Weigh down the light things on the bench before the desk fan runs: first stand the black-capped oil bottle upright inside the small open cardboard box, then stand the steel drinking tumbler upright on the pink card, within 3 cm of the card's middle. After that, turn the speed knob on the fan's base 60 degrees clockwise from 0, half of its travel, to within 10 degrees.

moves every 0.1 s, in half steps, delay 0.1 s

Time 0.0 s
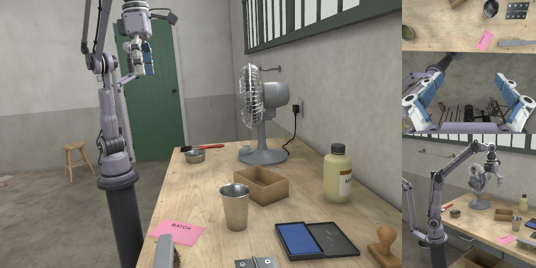C514 R467500423499600500500500400106

hold
R512506500500502498500
R530516500499504494500
R556530502497506490500
R580540503498506486500
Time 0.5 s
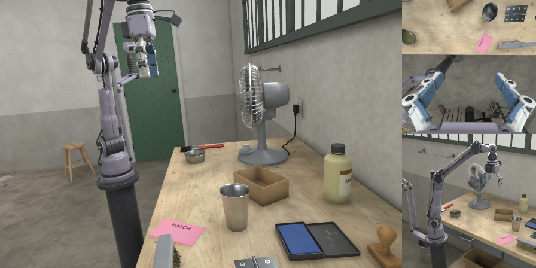C514 R472502423502600499498500400106

R593546502498508484500
R598550503496510481500
R600550503496510481500
R600550503496510481500
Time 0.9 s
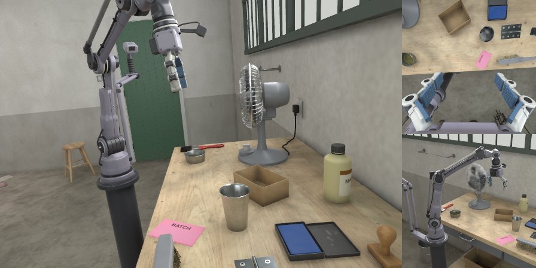C514 R492512424514599497492498400106

R601552501496510481500
R600550503496510481500
R600550503496510481500
R599550501496510481500
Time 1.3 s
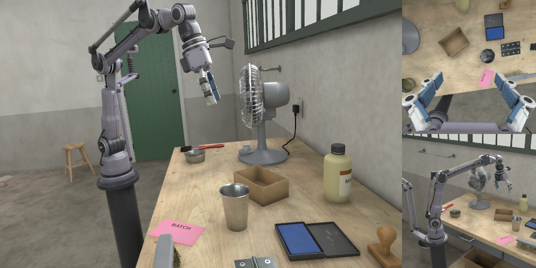C514 R513523424526596492484496401106

R599550501496508481500
R598550503496508481500
R600550503496510481500
R599550501496510481500
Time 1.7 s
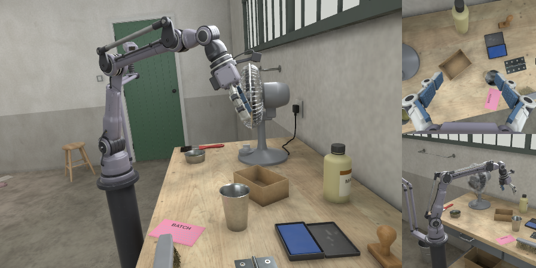C514 R535534425538592488477496403106

R599550501496510481500
R599550501496510481500
R599550501496510481500
R596550503496508481500
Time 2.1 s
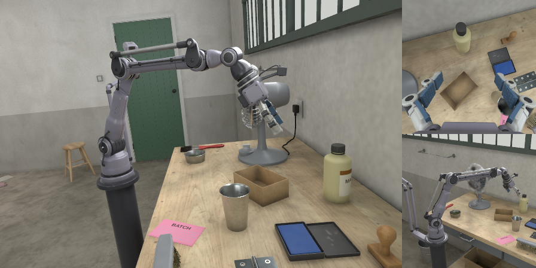C514 R559547425550585481468498405106

R593546502496508483500
R581540501498508486500
R566532501498506488500
R548524500497504490500
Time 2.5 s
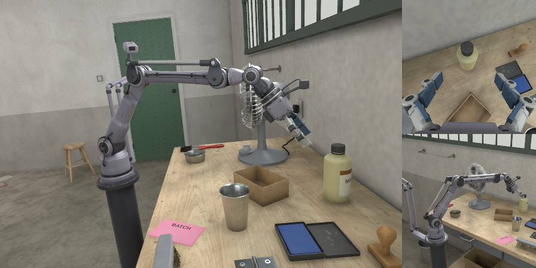C514 R575555425557579477463499407106

R528514502499502494500
hold
hold
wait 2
R513516494
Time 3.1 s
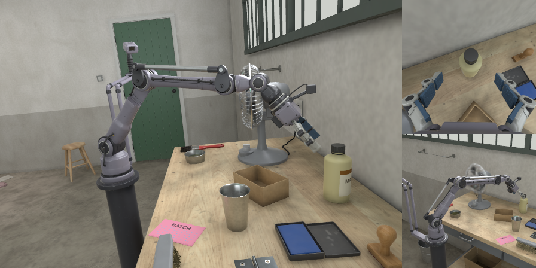C514 R580557425559577476462500408106

R526532485
R537546481
R543550478
R543550480
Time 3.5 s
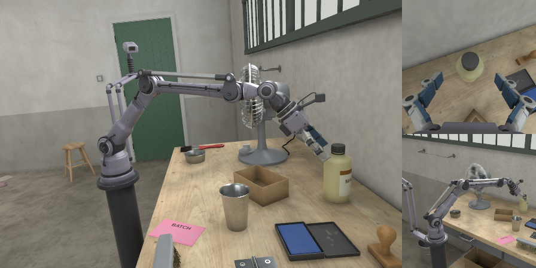C514 R586565422559577476462500408106

R537544481
R524530487
R515518492
hold
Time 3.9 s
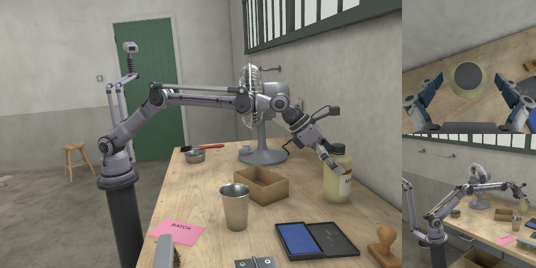C514 R593573419559577476462500408106

hold
hold
R500500500500500500460
R500500500500500500460
R500500500500500500460
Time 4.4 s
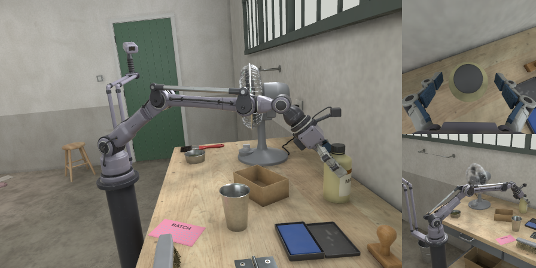C514 R594573419559577476462500408105

R500500500500500500464
hold
hold
hold
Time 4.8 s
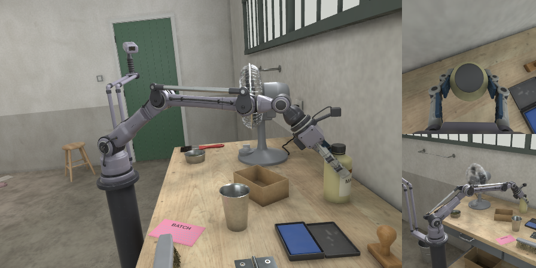C514 R594573419559577476462500408065

R500502500500500500492
hold
hold
R500484500
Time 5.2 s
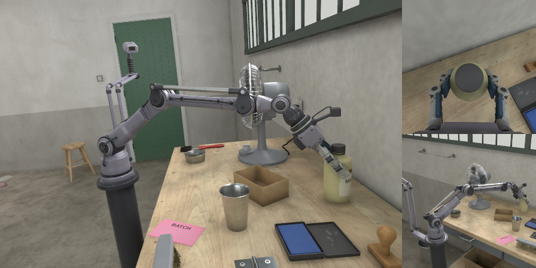C514 R594573419560576475462500408064

R500462500
R496434501
R485416504
R458424514500502500500
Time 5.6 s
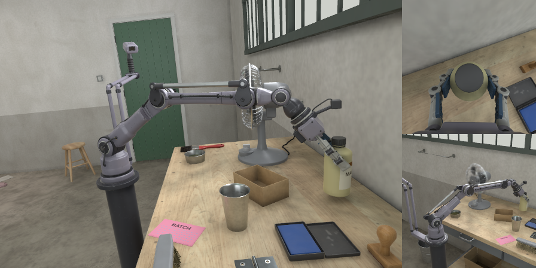C514 R593566419559577476462500408064

R430446525
R411470532
R405488534
R403496533500502500500
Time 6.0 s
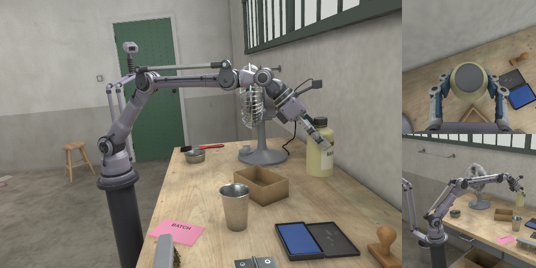C514 R580554423559576475461500408064

R403498533
R403498533
R407498534
R419498529
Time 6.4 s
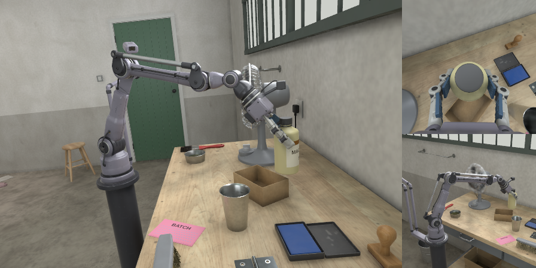C514 R559553431560576474460500408064

R437498522
R453498516
R468498510500502500500
R485498506
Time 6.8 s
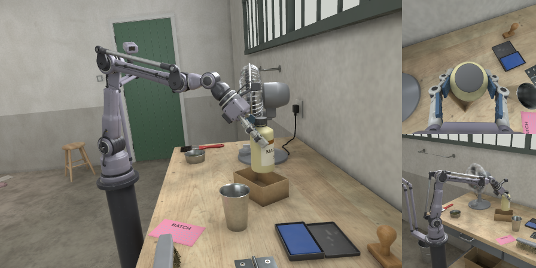C514 R545553436559576474460500408064

R496498501
hold
hold
R500514500
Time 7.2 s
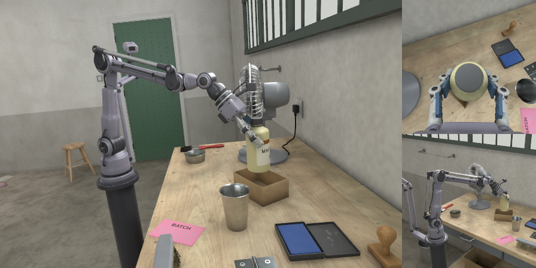C514 R543553437559576474460500409064

R502530500
R502546502
R502556502
R500556500
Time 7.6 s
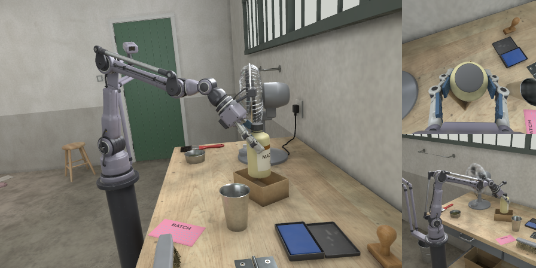C514 R543559437559576474460500409064

R500550500
R500538500
R500526502
R500518502
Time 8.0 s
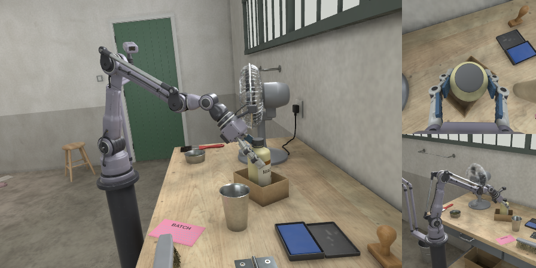C514 R543570437559576474460500409064

R500512500
R500506500
R500506500502500502500
hold
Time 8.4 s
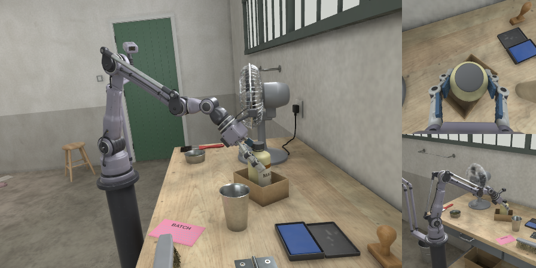C514 R543572437559576474460500409064

hold
R500500500500500500500
hold
hold
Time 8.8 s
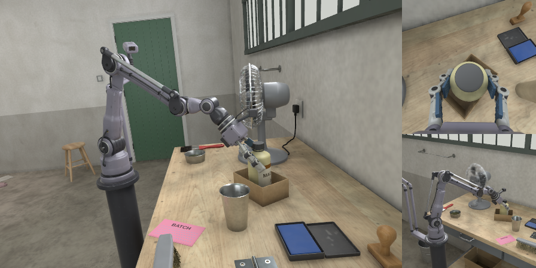C514 R543572437559576474460500409064

hold
hold
hold
hold
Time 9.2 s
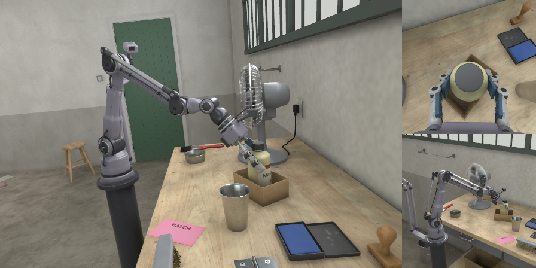C514 R543572437559576474460500409064

hold
R500498500500500500517
R500500500
hold
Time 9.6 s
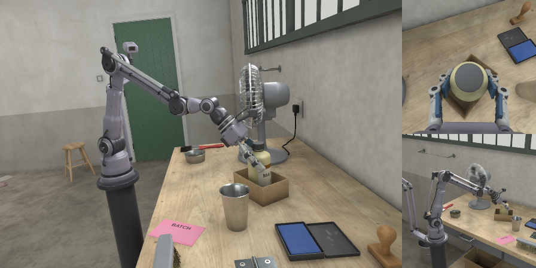C514 R543572437559576474460500409070

hold
R500500500500500500504
R494494503
R483482508500500502510
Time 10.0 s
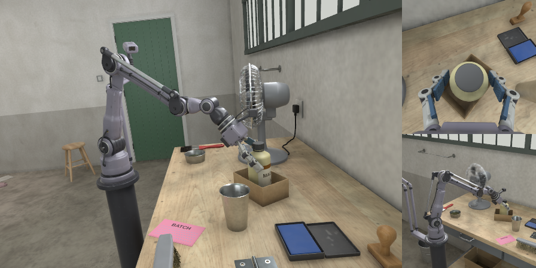C514 R543572437559576474460500409086

R468462514
R455444520502500500511
R446434513504502503500
R444430498505504507500
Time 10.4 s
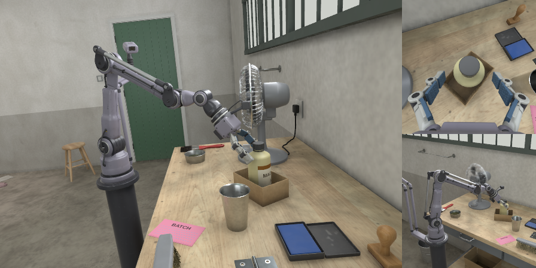C514 R536563440558577474459500409106

R451444473510508515500
R467466447515512522500
R479482429517514526500
R484492425516514528500
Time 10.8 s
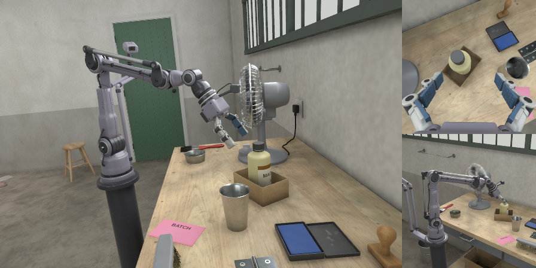C514 R527553435549584477454502411106

R484498423516514528500
R484504423519514527500
R482510423519514527500
R484514425517514526500
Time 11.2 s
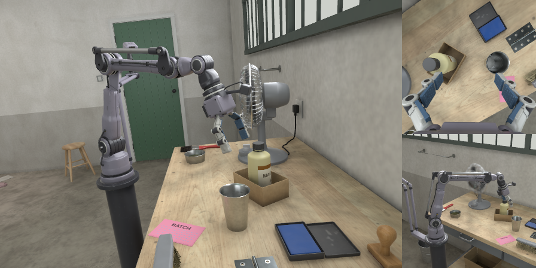C514 R523552416526596486444504418106

R484516427517514526500
R485518431515514526500
R487518444513512522500
R491514458510508515500
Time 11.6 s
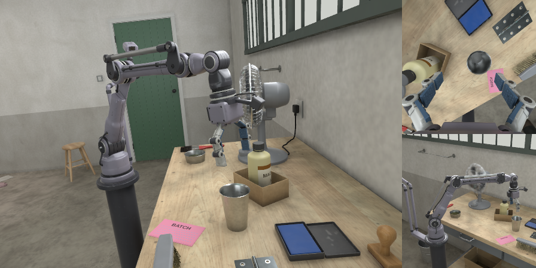C514 R519555403508600495436502423106

R493508475505504509500
R497502490501502504500
hold
hold
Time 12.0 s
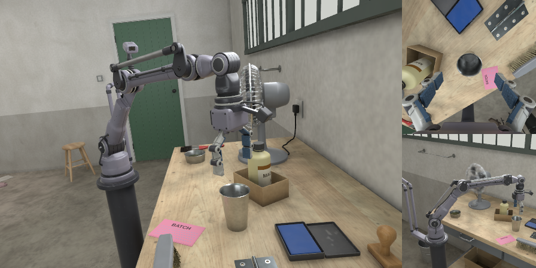C514 R518557397500600500433500426106

R500504500
R500516500
R500530500
R500546500
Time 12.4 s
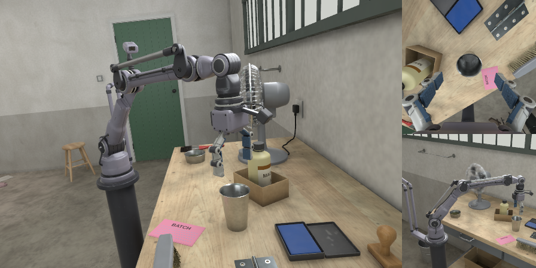C514 R518558397500600500432500426106

R498556500
R498560500
R498560500
R500552500
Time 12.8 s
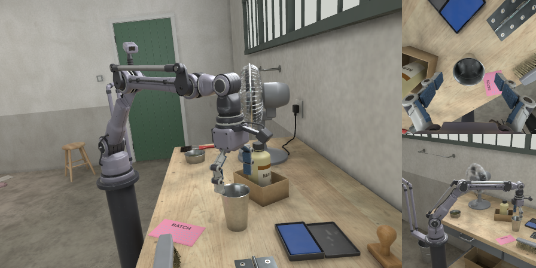C514 R518569397500600500432500426106

R500540500
R500526502
R500516502
R500508500
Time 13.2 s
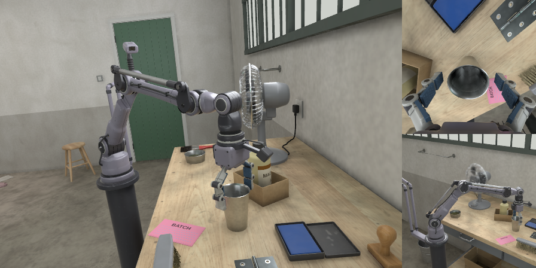C514 R518578397500600500432500426106

hold
hold
R500498500500500500460
R500498500500500500460
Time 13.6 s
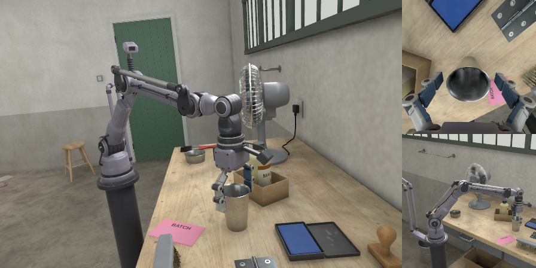C514 R518579397500600500433500426106

R500500500500500500461
hold
hold
hold
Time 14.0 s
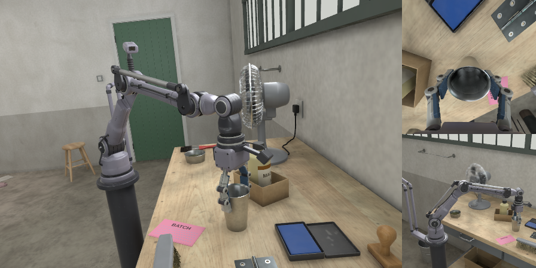C514 R518579397500600500433500426071

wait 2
R500480500
R494460499
R470448498500504500500
R444448496500510500500
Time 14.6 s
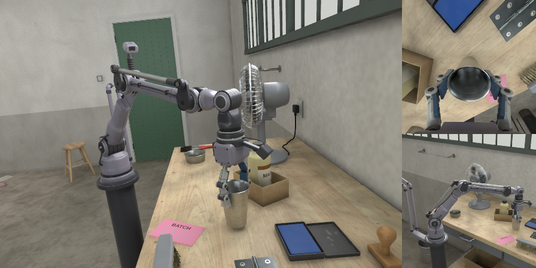C514 R517575397500600500433500426071

R416466497500514500500
R400488497500516500500
R394500496500518500500
R398500496500518502500
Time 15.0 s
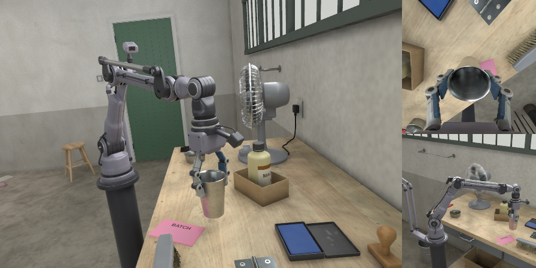C514 R501568396501600500426500433071

R410502496500516502500
R428506496500512502500
R454514498
R480520499500502500500
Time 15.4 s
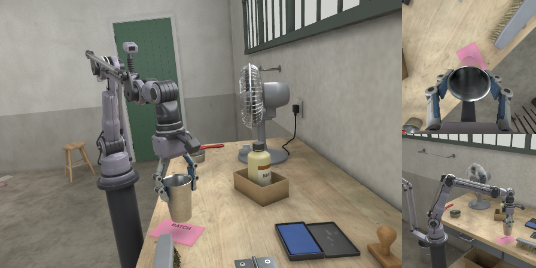C514 R482569396500600500419500442071

R494516499
hold
hold
hold
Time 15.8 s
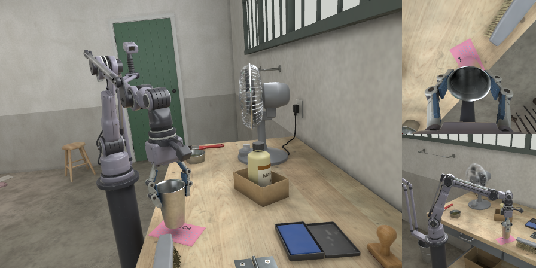C514 R479572395500600500418500443071

R502512500
R502524500
R500528500
R500524500
R500518500
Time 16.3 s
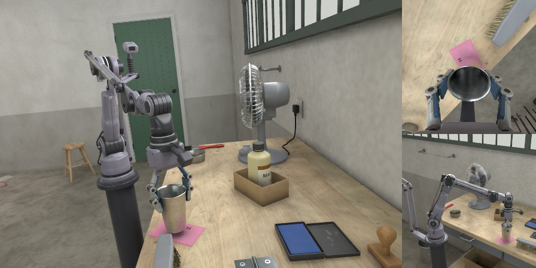C514 R479576395500600500418500443071

R500514500
R500508500
hold
hold
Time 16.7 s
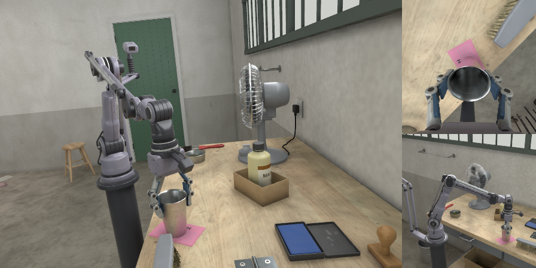C514 R479579395500600500418500443071

R500500500
hold
hold
hold
R500500500500500500517
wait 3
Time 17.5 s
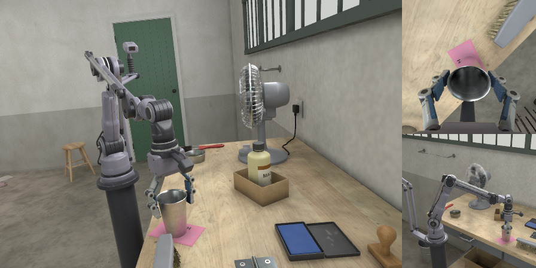C514 R479579395500600500418500443089

R500494500500500500504
R500476500
R500452502500500500510
R501426504
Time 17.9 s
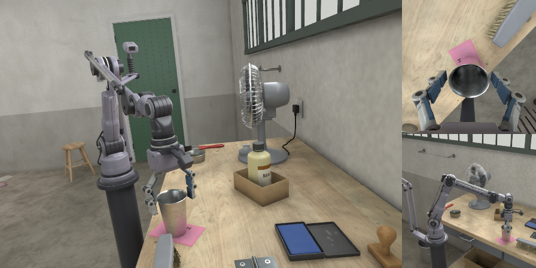C514 R479575395500600500418500443096

R509420519499494496500
R523442552497484490500
R536468578494476483493
R542492592493472479500
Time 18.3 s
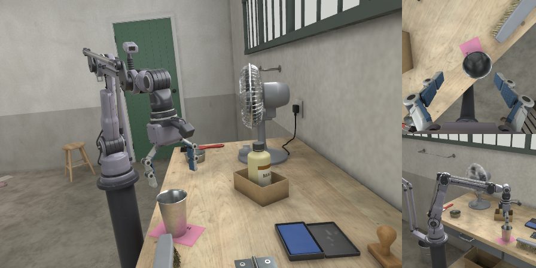C514 R482561403505600499423503437104

R543506597493472477490
R545510601493470477500
R543510599495470479496
R543512599495470479500
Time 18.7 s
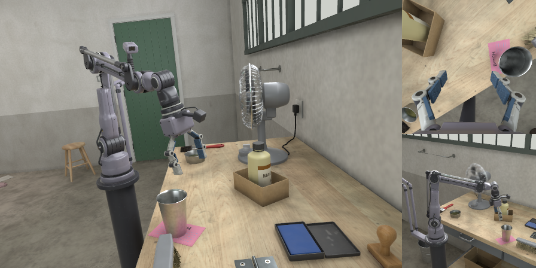C514 R492562423522597496439510421091

R543510599493470477496
R543510599493470477500
R543510599495470477496
R543510599495470477500
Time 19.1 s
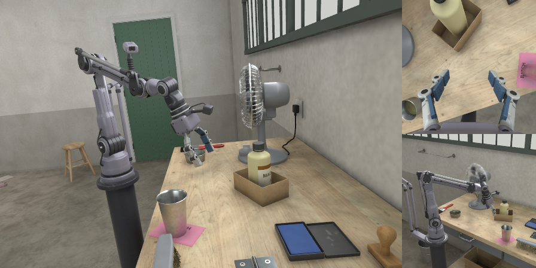C514 R501565444538592498460514409082

R543510599495470479496
R545510599495470479500
R543508599495470477495
R543508599495470477500
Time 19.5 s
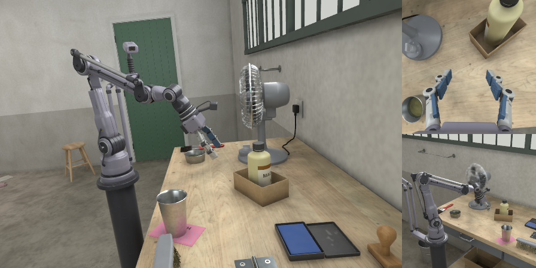C514 R511567466552585504484514402073

R543510599493470477496
R543510599493470479500
R543510599495470479496
R543510597495470477500
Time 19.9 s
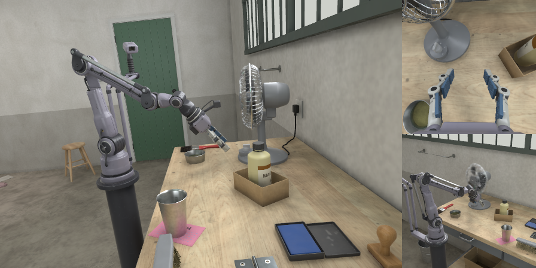C514 R521569490564575514511509401062

R542508592495472479497
R537508584494474481500
R531506569496478485500
R522504549497484490500
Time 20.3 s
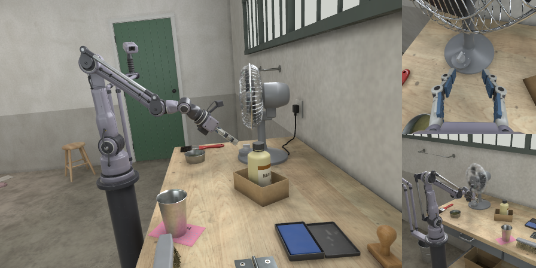C514 R528571506571567523528502404059

R514504532499490492500
R508502515
R503500504
hold
